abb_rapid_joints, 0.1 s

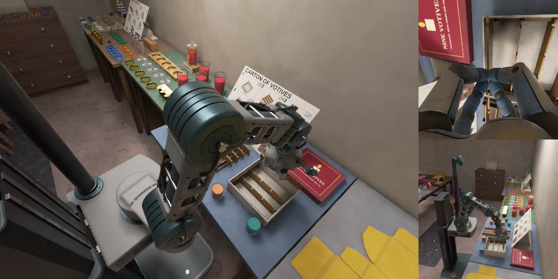R joints 83 -71 9 115 -4 38 -140, 490 -233 127, 31 -1 -95, -62 75 -21, 4, tips 0 -11 156, 11 0 156, 0 12 156, -11 0 157. Torso joints 541. Base. Camera 18 -337 694, 48 49 -73, 74 -67 4
MoveAbsJ [83.1,-71.3,9.3,114.6,-3.6,38.2,-140.3], vmax, fine, tool0;
g_MoveTo 4.0;
Set_thumb [0.0,-11.1,155.7];
Set_index [11.4,0.0,155.7];
Set_middle [0.0,11.9,155.9];
Set_ring [-10.9,0.0,156.5];
Set_torso [541.2];
Set_base [0.0,0.0,0.0];

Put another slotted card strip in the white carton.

MoveAbsJ [83.2,-71.2,9.7,114.8,-4.0,37.7,-140.1], vmax, fine, tool0;
g_MoveTo 0.0;
Set_thumb [0.0,0.6,149.5];
Set_index [-6.4,0.0,144.9];
Set_middle [0.0,-7.5,144.3];
Set_ring [9.3,0.0,143.9];
